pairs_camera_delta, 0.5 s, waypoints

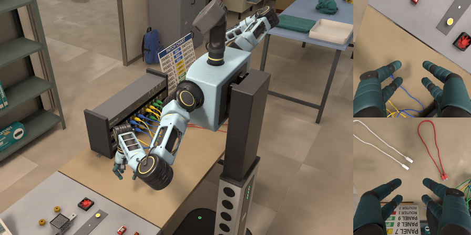R 185 -206 1965, 0 81 59, -55 49 -68, 39, tips 18 -27 131, 19 28 131, -19 27 131, -19 -27 131. L -207 239 1492, 0 81 58, -100 -1 1, 38, tips 19 27 131, 19 -28 131, -19 -27 131, -19 27 131. Base. Camera 1219, 0 -81 -59

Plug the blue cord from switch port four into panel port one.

R: thumb thumb_x=+0 thumb_y=-1 thumb_z=+0 index index_x=+0 index_y=+0 index_z=+0 middle middle_x=+0 middle_y=+0 middle_z=+0 ring ring_x=+0 ring_y=+0 ring_z=+0 | L: position x=+30 y=+1 z=+50 rotation rx=-0.2 ry=+53.3 rz=+38.7 grip=+1 thumb thumb_x=+0 thumb_y=+0 thumb_z=+0 middle middle_x=+0 middle_y=+0 middle_z=+0 ring ring_x=+0 ring_y=+0 ring_z=+1 | base forward=+0 left=+0 turn_left=+0.0
